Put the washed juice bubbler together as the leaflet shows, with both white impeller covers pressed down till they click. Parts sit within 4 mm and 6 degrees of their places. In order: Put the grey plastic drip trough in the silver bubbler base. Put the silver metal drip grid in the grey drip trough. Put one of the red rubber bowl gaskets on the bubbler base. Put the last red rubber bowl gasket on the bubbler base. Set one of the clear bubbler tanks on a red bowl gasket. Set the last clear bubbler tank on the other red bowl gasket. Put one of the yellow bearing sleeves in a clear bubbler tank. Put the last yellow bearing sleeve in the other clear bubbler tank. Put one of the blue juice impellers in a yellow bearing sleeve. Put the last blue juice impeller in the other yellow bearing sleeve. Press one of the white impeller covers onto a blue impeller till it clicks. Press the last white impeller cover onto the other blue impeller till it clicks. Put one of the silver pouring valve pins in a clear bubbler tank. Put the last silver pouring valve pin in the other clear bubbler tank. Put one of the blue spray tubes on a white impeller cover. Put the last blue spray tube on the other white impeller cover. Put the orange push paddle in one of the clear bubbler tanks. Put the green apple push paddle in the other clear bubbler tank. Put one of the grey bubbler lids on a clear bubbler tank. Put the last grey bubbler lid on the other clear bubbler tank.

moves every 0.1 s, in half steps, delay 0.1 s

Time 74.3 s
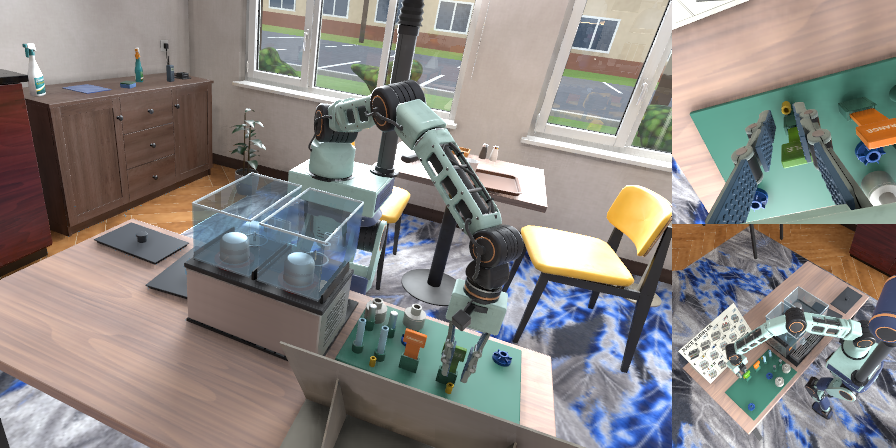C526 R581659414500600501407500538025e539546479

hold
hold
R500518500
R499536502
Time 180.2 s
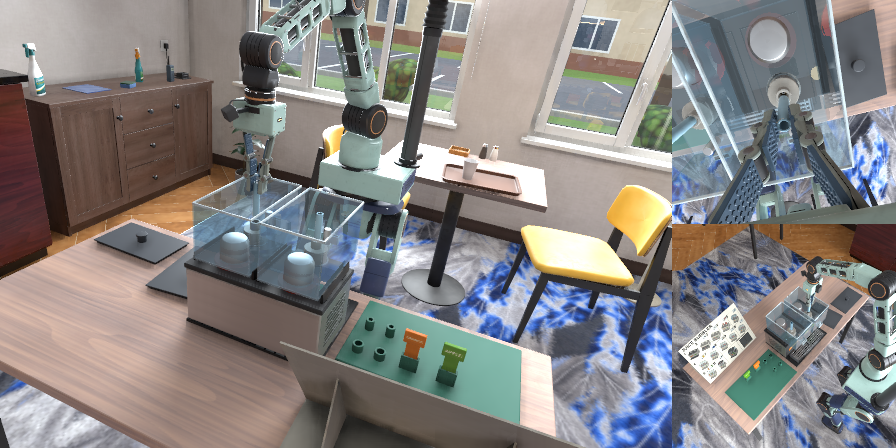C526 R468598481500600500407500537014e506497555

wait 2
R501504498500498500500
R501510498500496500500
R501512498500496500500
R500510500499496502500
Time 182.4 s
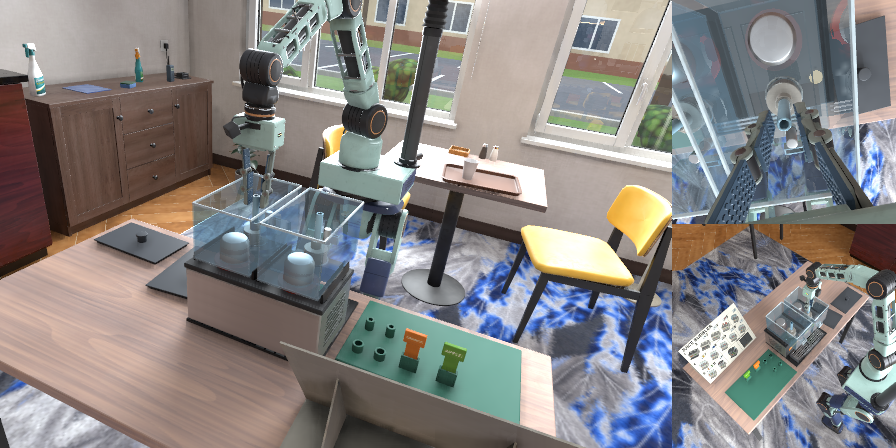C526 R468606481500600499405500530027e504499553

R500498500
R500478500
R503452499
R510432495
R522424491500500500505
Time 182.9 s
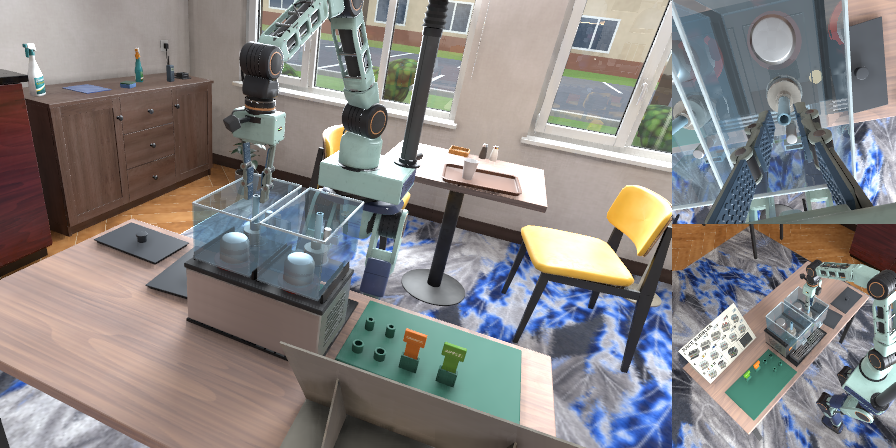C526 R469599481500600499405500531027e506497555

R549444474
R577472460500502500508
R592492451497502501500
R592496453497502501503
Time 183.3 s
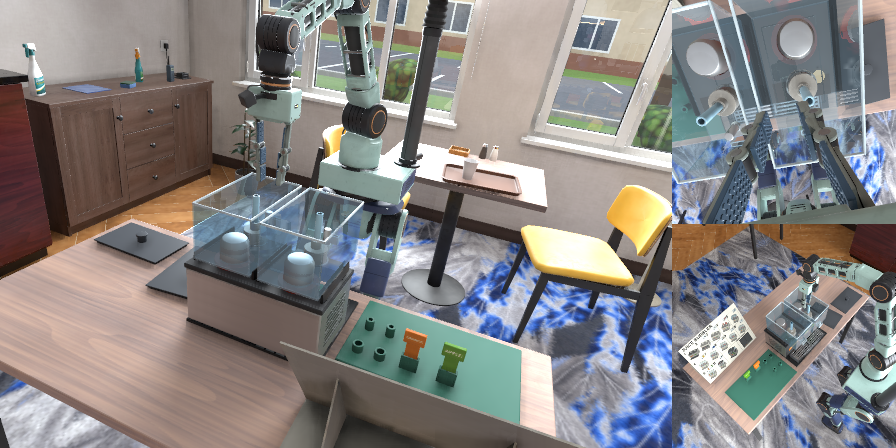C526 R481589475499600499405500531035e512496555

R593498455497502501500
R594498453497502501504
R594498451496502499500
R589498454496502499503
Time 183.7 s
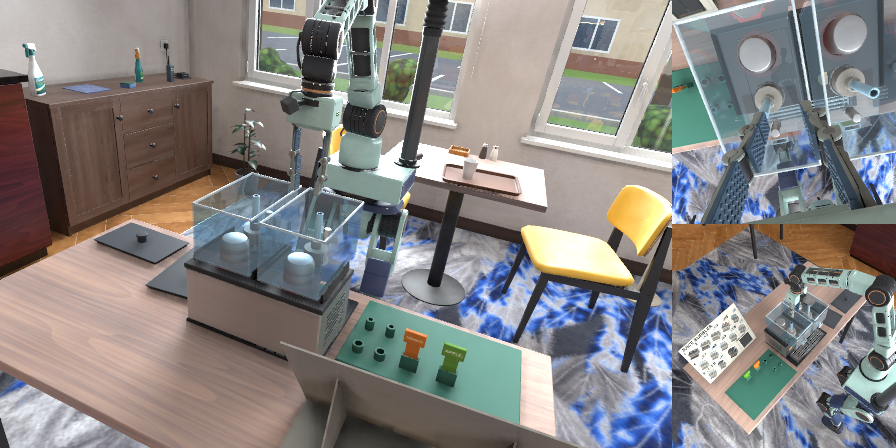C526 R502588464498600497406499533042e517497550

R589500454496502501500
R592502453497502501503
R589516454497502501500
R584530456496502501500
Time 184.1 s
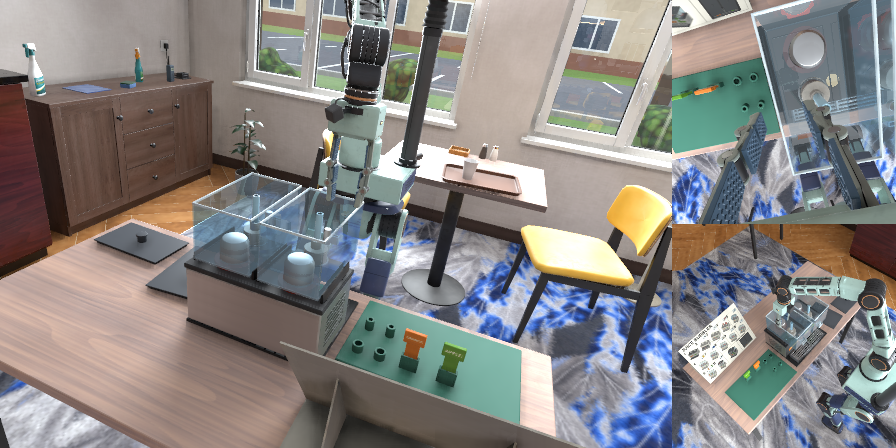C526 R522588454497600495406499534048e522500542

R578548461496502499500
R571562465496502499505
R564576466e513532454
R558580471497502501500e513536454
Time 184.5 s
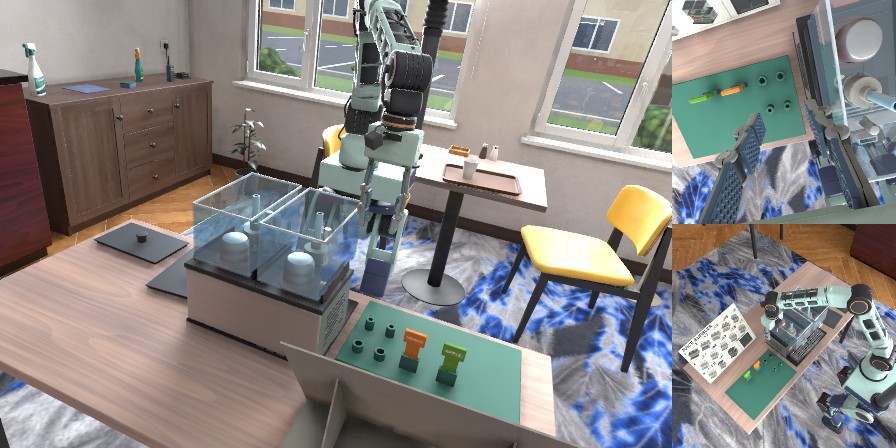C526 R538600446497600493407500536053e526506532

R556582470e520538454
R558580471496500499504
R556580472496500499500
R555582474496502501500
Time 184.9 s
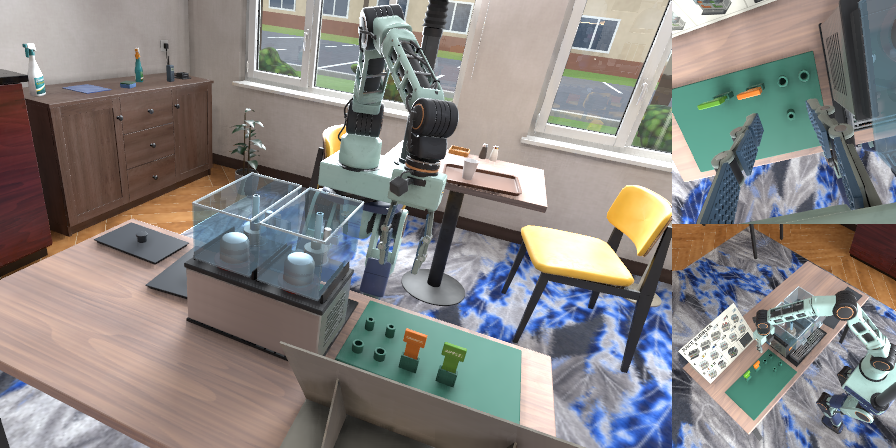C526 R551618439497600492407500537057e532515521

R551576473
R548568476
R530556485
R513542492
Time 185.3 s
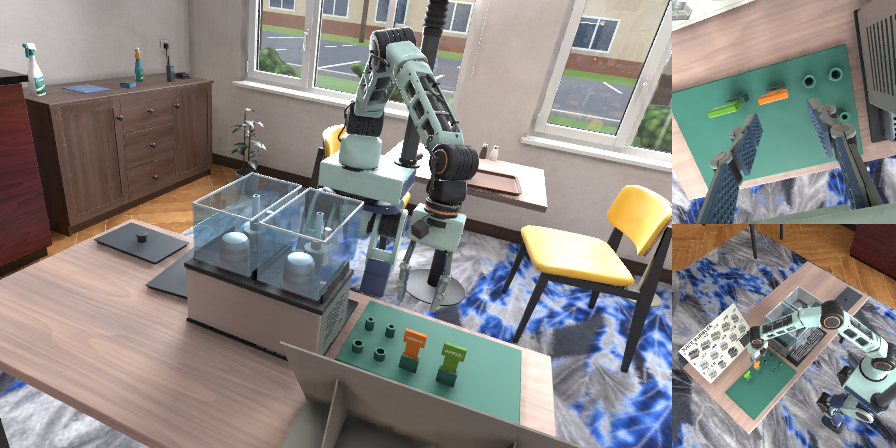C526 R562634434496600491407499538057e538525513

R503522497
hold
hold
R500518500
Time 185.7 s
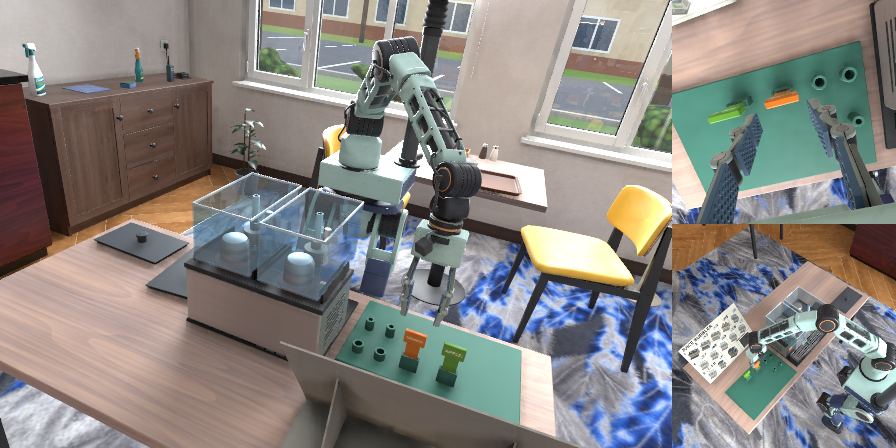C526 R563638433496599491407500538057e539527512

R501538498
R500550500
R501544498
R500536500
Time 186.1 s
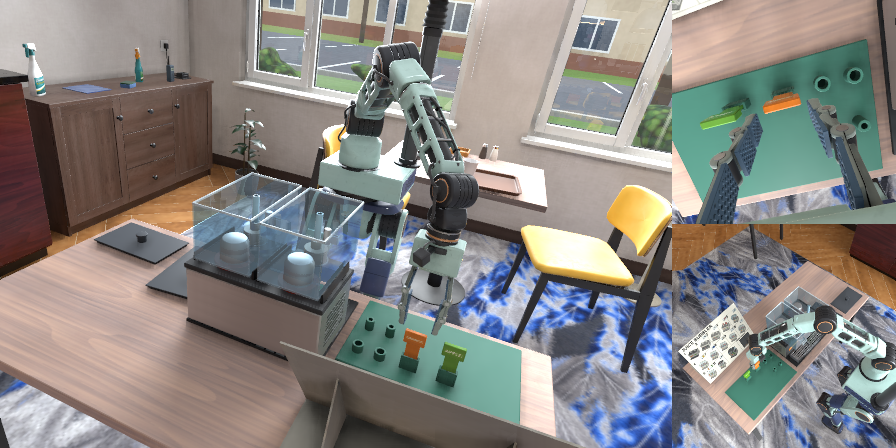C526 R563646433496600491407500538057e539532509

R500524500
R501514503
R502504501
hold
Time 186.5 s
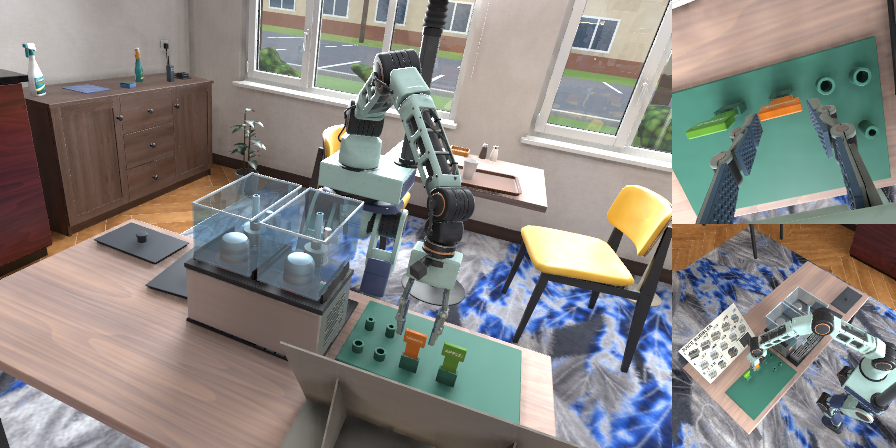C526 R563651433496599491407500538057e540533508

R500500500500500500460
R500500500500500500460
R500500500500500500460
R500500500500500500460
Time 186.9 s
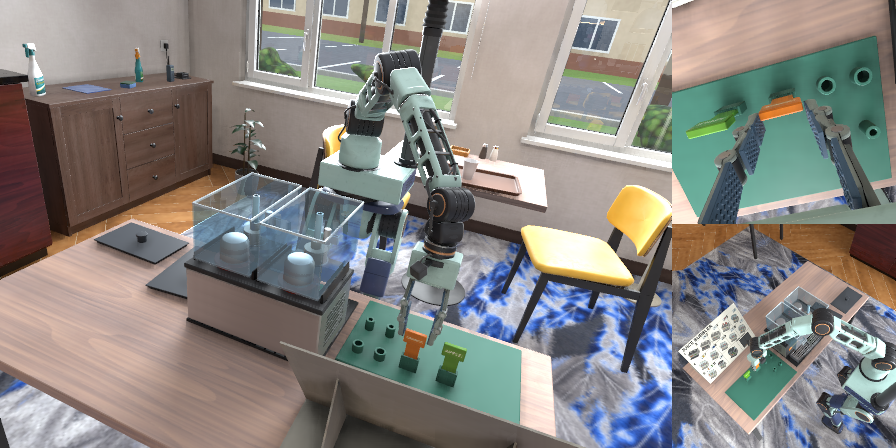C526 R563651433496599491407500538045e540533508

R500500500500500500490
R500500500500500500490
R500500500500500500490
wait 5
Re509498503
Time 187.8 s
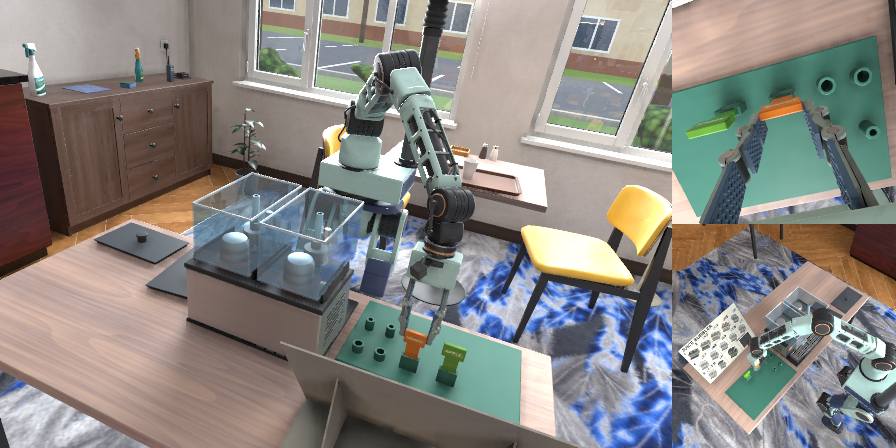C526 R563651433496599491407500538045e540533508

Re520496504
R500492500
R500472500
R497454501
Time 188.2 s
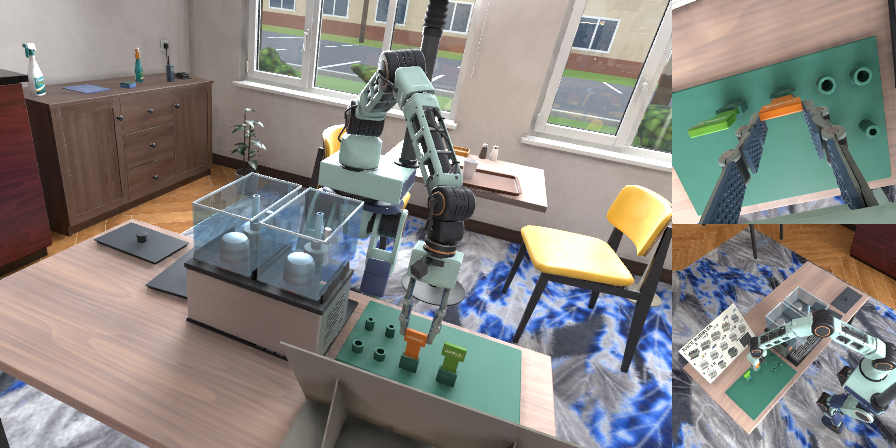C526 R563649433496599491407500538045e542531510

R497444501
R494438506
R489426515
R480420527
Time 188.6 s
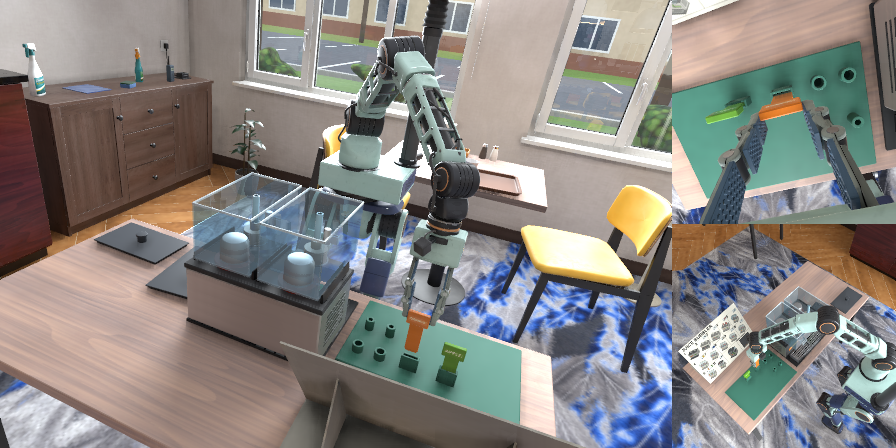C526 R562635435496599490407500538045e540523515

R471416537
R465410543
R464410545
R463410547
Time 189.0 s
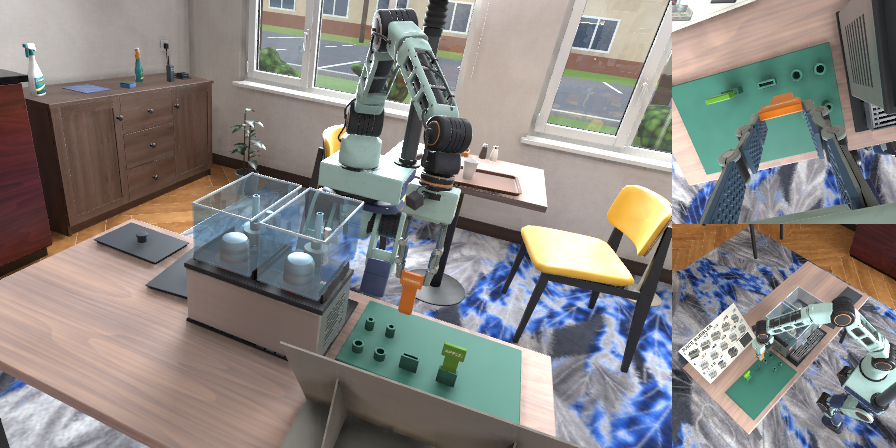C526 R555616444496599490407500538045e536509528

R463410547
R463410547
R464410545
R463408547
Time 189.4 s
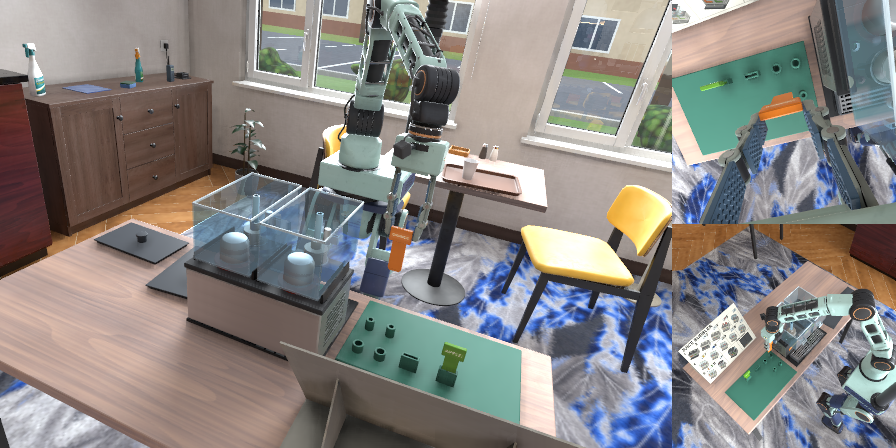C526 R547595454496599490407500538045e532498543

R464412545
R461414546
R458416551
R454426556
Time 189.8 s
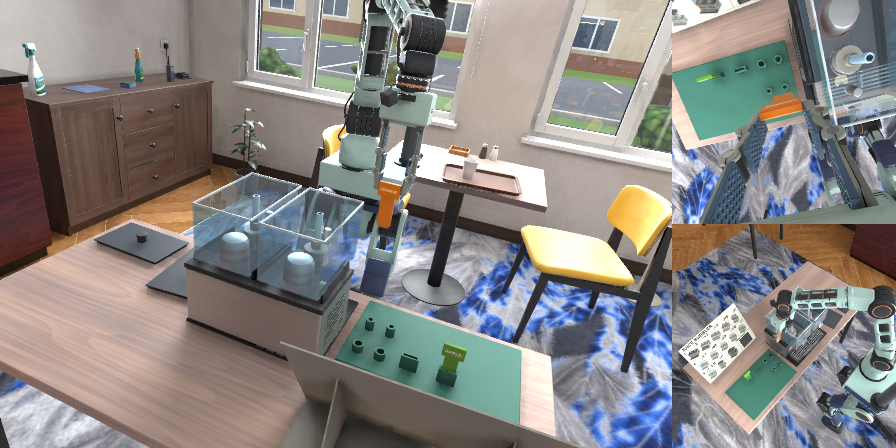C526 R538576464496599490407500538045e531492557

R449438565
R440450573
R438466578
R438484578
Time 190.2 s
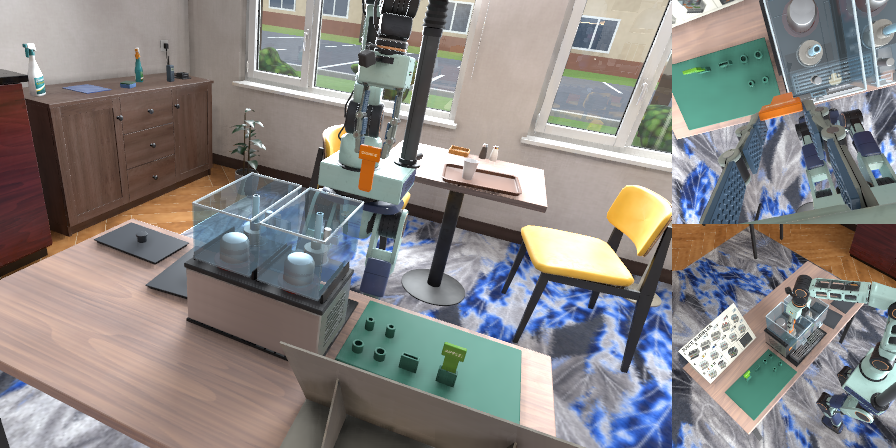C526 R526565480496599490407500538045e532488575

R442514571
R454542556
R473568531
R490582511
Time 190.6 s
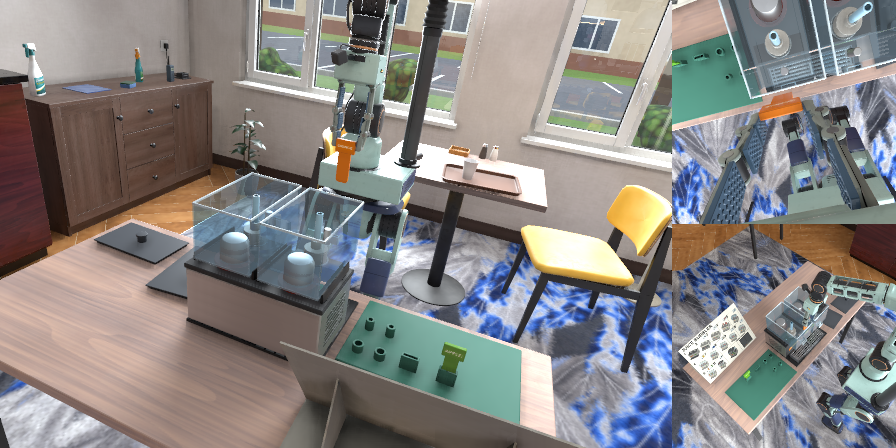C526 R516573492496599490407500538045e533487584

R497588503
R499580502
R500562500
R500542500
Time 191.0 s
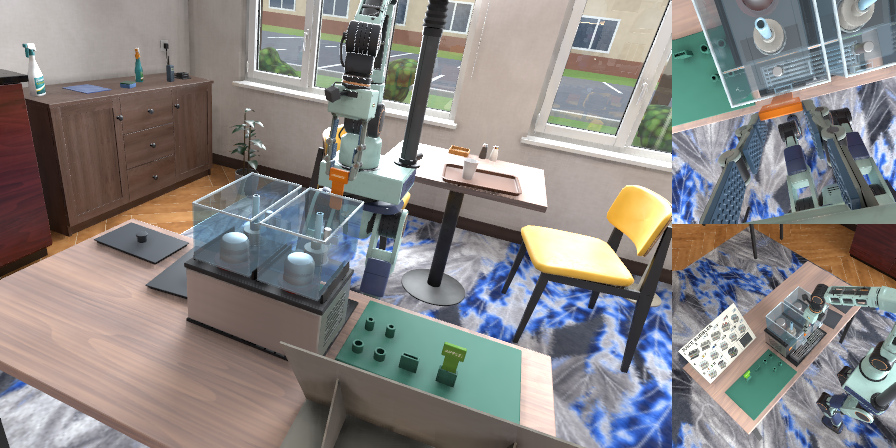C526 R516590492496600491407499538045e532487579

R500524500
R500508500
hold
R500500500
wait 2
R503506503
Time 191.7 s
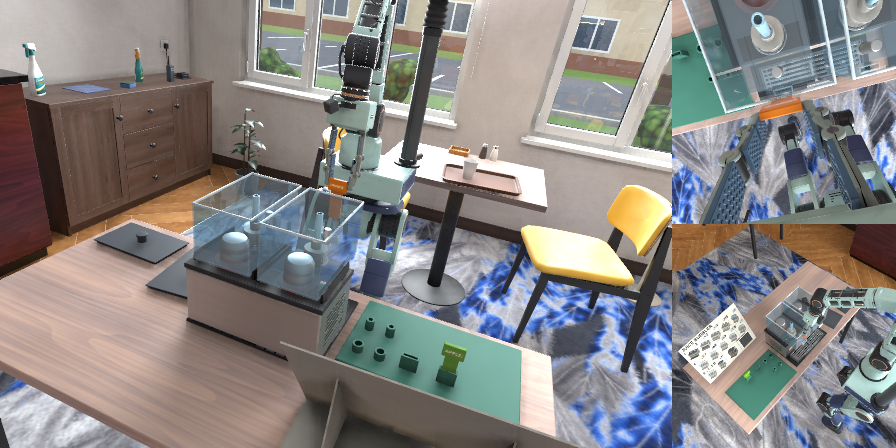C526 R516593493496599491407499538045e532487578

R504512508498498499500
R503520505
R501524503
R499528497
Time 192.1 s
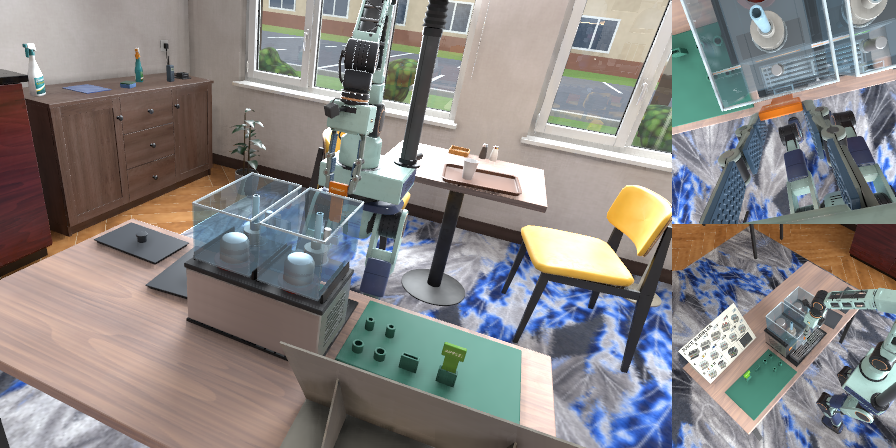C526 R516597494496599490407500537045e531487578

R497528495
R497524495
R499520497
R500514500
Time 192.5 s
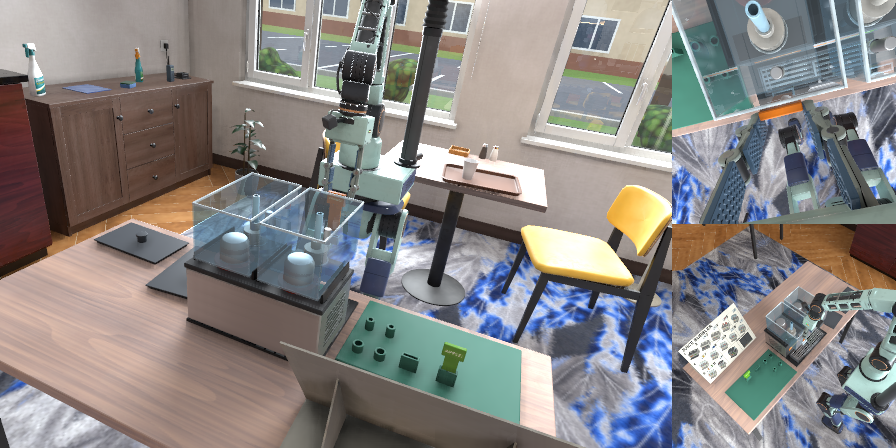C526 R516603493496599490407500537045e530488574

R500510500
R500508500
R500510500
R500510500
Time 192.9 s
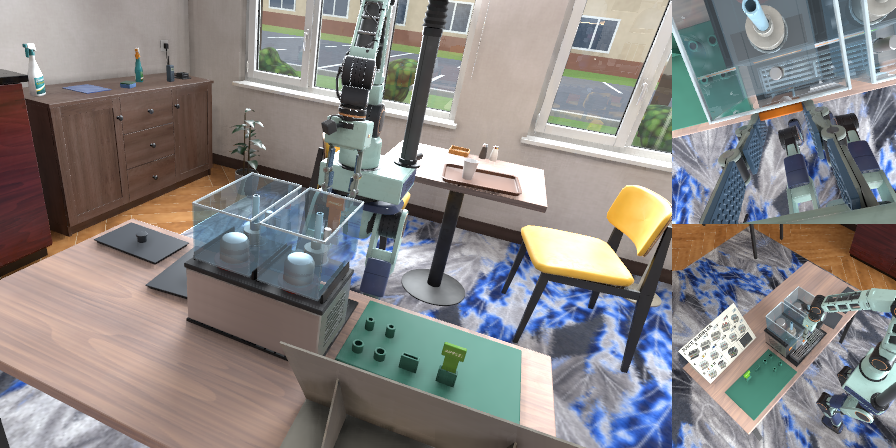C526 R516605493496599490407500537045e530488573

R500508500
hold
R500502500
hold
hold
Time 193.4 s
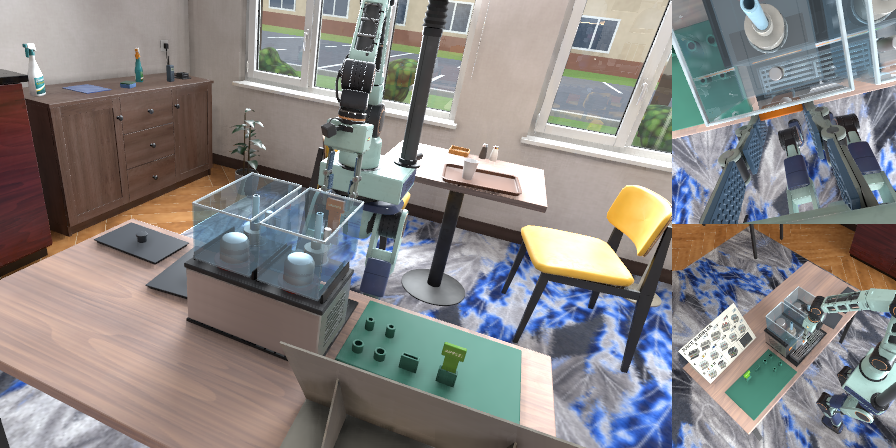C526 R516606492496599490407500537045e530488572

R500516500
R500534500
R500544500
R500542500
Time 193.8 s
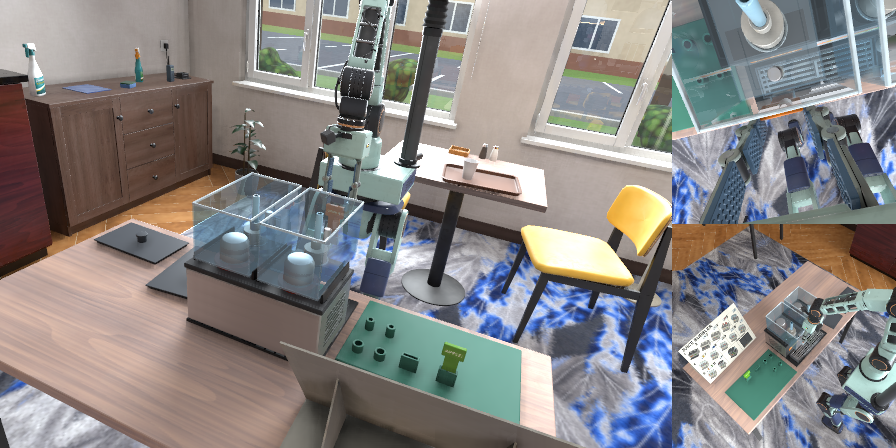C526 R516612492496599490407500537045e529489568

R502542501
R500540500
R500530500
R499522502499500502512
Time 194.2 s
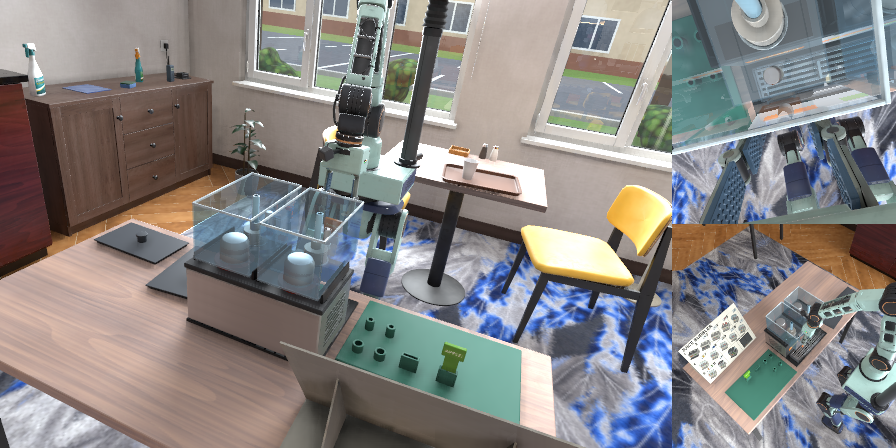C526 R516621493496599490407500537045e527490562

R500510500
hold
hold
R500496500
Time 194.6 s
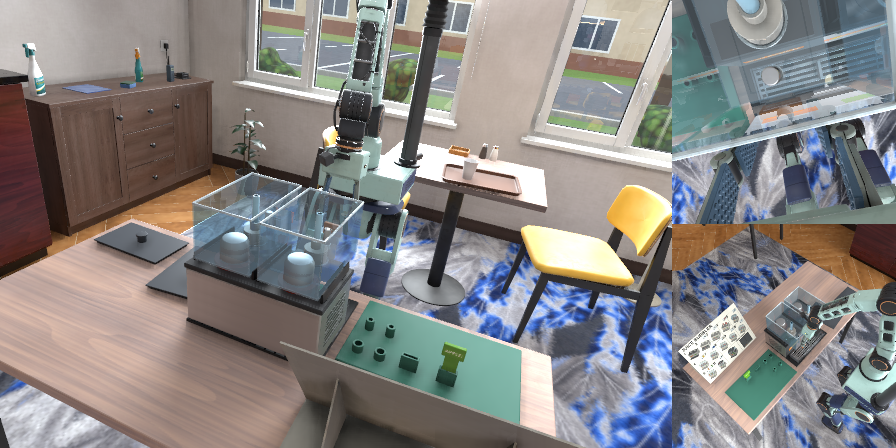C526 R516622493495599490407499537057e527491562

R500476500
R500452500
R500428500
R500412500
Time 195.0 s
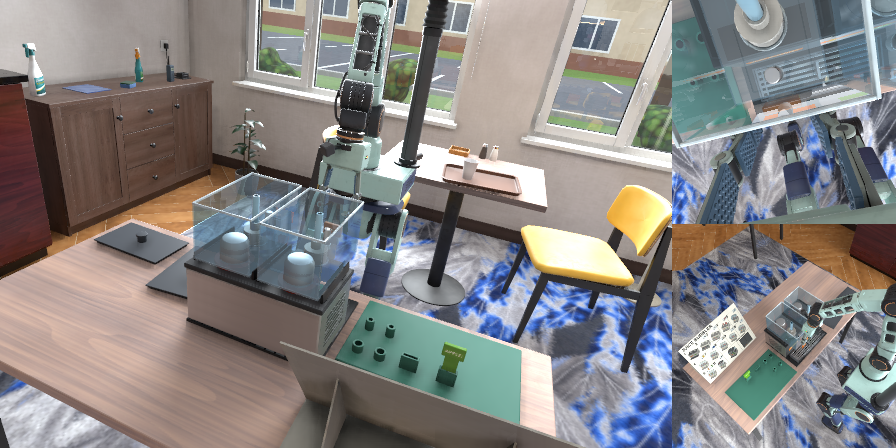C526 R516612493495599490407499537057e529489569

R501402498
R503400497
R518420483
R535444463
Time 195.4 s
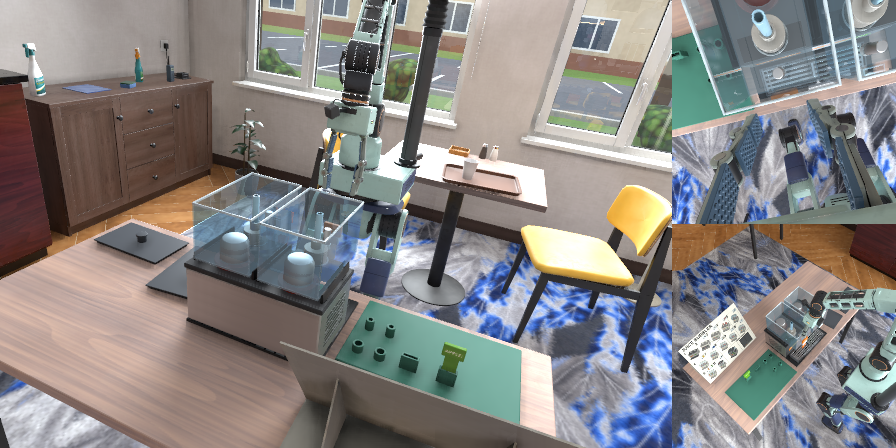C526 R517592491495599489407500537057e532487578

R555474442503500499500
R567496432
R573508425
R573514425
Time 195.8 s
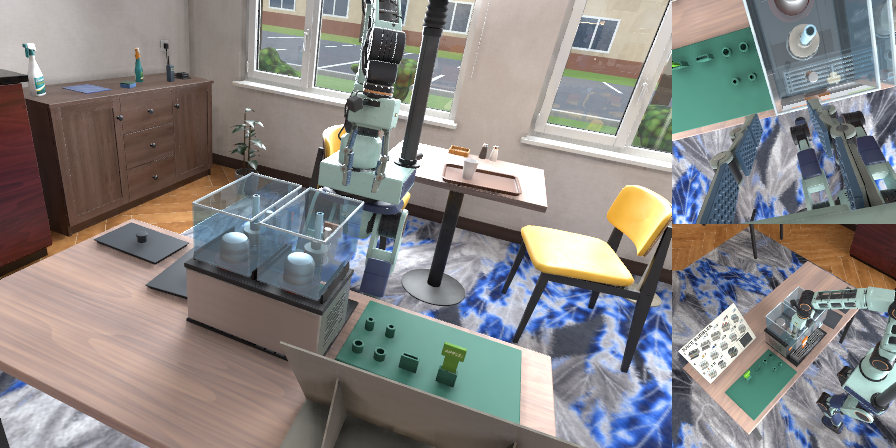C526 R531589477496599491407499537057e531489566

R570524429
R568536430
R564548433498502499500
R561556438
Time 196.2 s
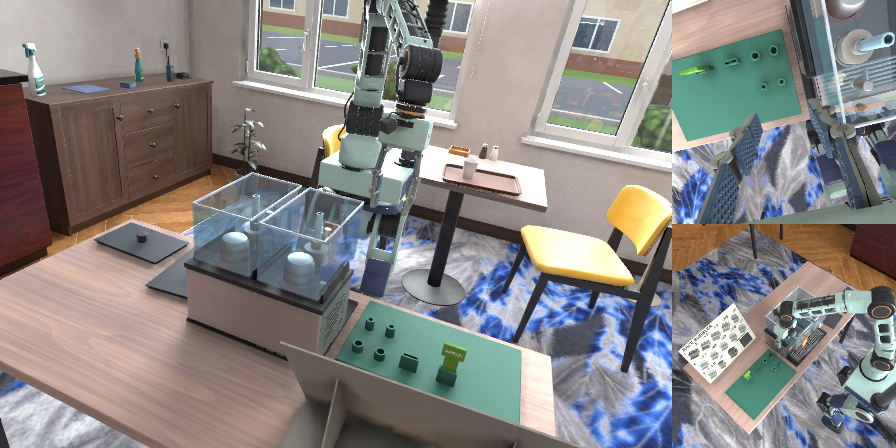C526 R546596462495600491407499538057e532495549

R560560440
R558562439
R556564439
R556564441498500499503
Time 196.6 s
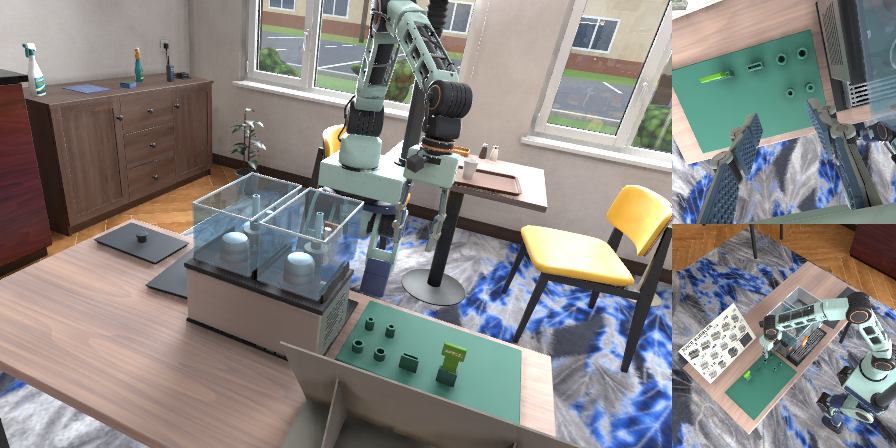C526 R559610449495600491407499538057e537505532

R558564441498500499503
R558564441498500499503
R558564441
R556564441
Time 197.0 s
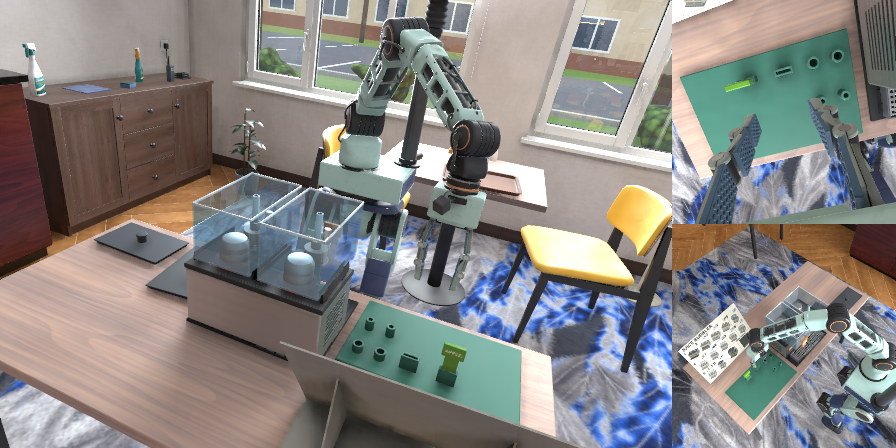C526 R572624436495600492408499538060e545520518

R552560444
R546554450
R533548465
R515538482
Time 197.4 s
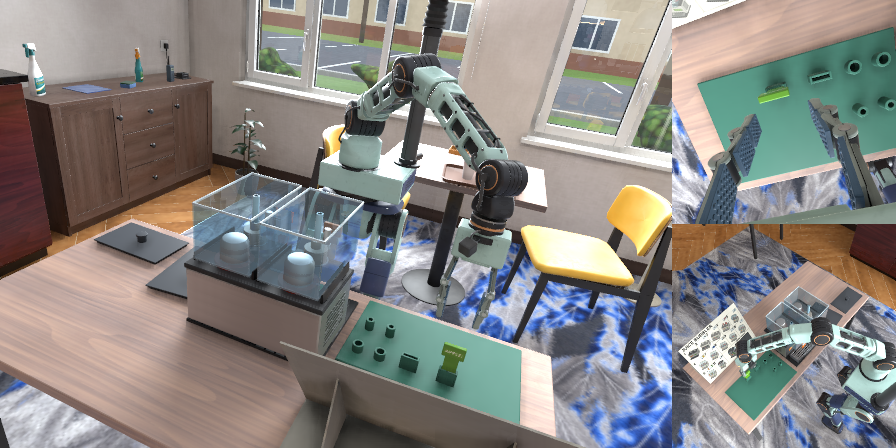C526 R581636426495600492408499538060e553537508

R504520493
R501506498
hold
hold
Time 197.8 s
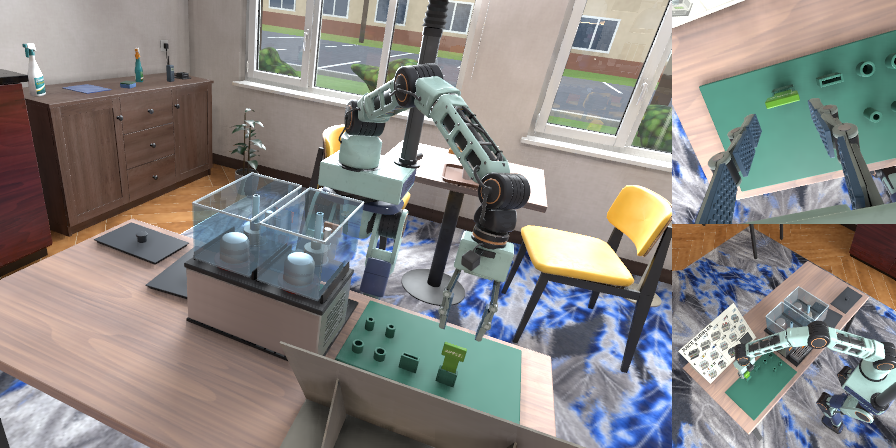C526 R582639425496599491408499538060e553539508

R498520499
R498538499
R500548500
R500544500
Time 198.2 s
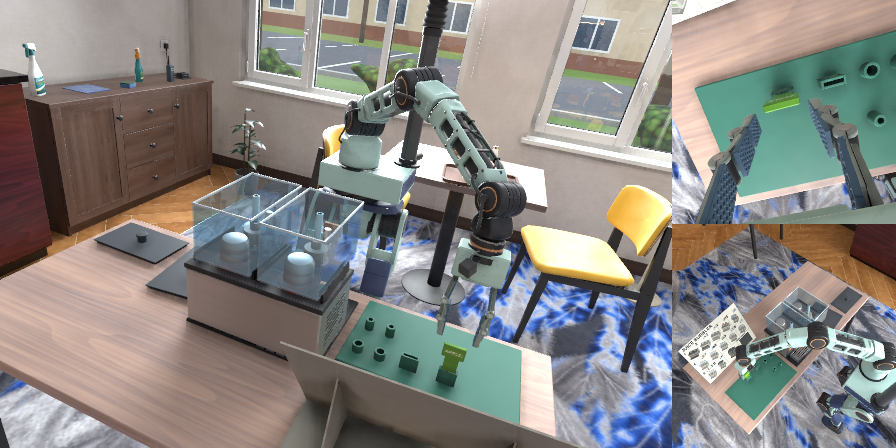C526 R582645425496600491408499538060e553542506

R500538500
R500528500
R500512500
hold
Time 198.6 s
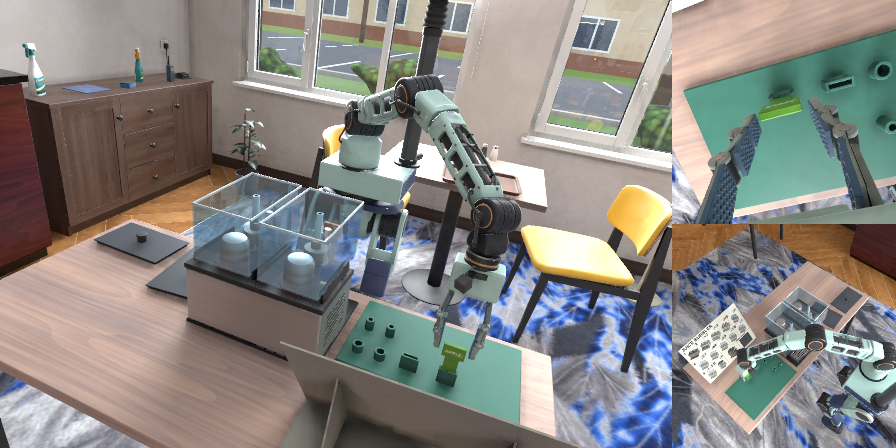C526 R582651425496599491408500538060e554545505

hold
R500500500500500500460
R500500500500500500460
R500500500500500500460
R500500500500500500460
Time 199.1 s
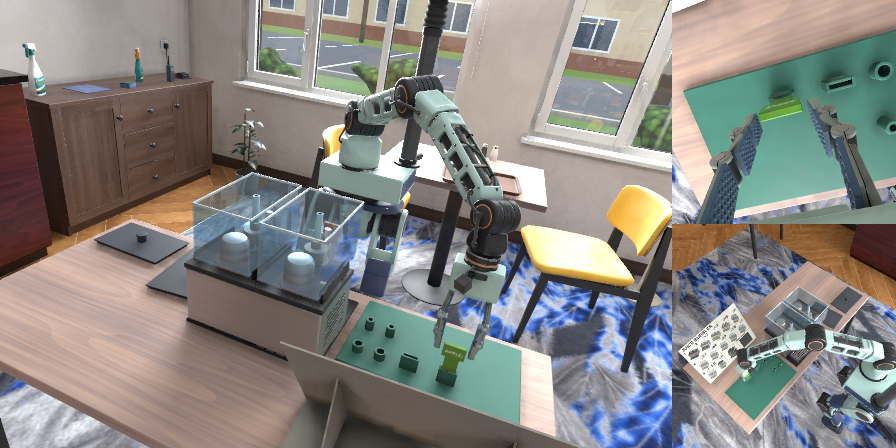C526 R582651425496599491408500538047e554545505

R500500500500500500490
R500500500500500500490
R500500500500500500490
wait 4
R500478500
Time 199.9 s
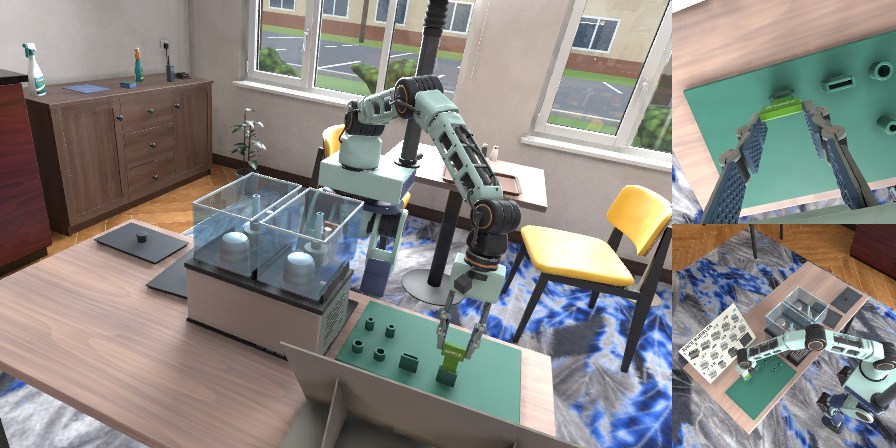C526 R582651425496599491408500538045e554545505

R500458500
R497444501
R494440504
R485430512
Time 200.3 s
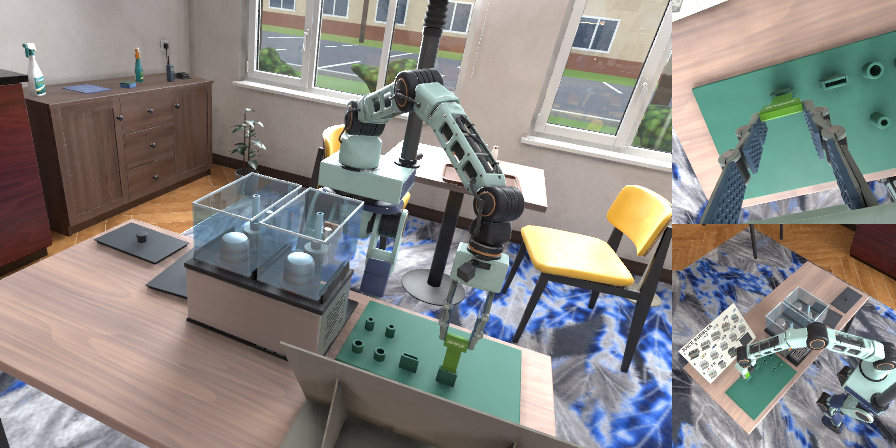C526 R581642426496599490408500538045e553538508

R474426521500500500500
R460422533
R448420542
R443420544
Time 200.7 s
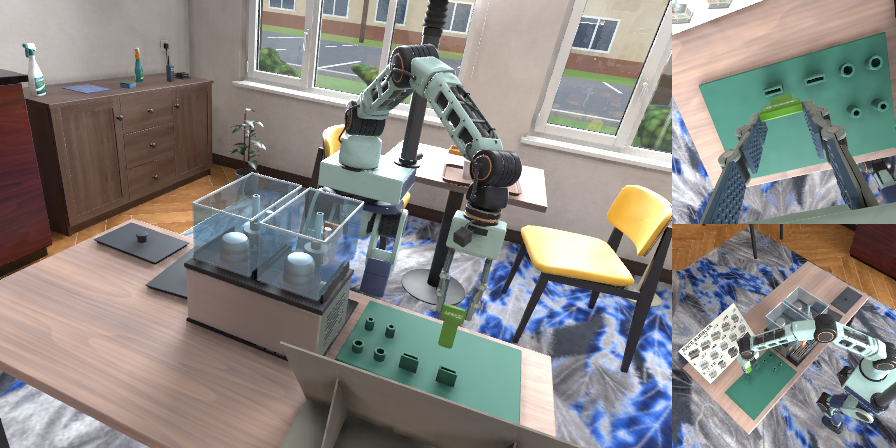C526 R575625431496599490408500538045e547522516

R442420546
R442420546
R442420546
R444422547
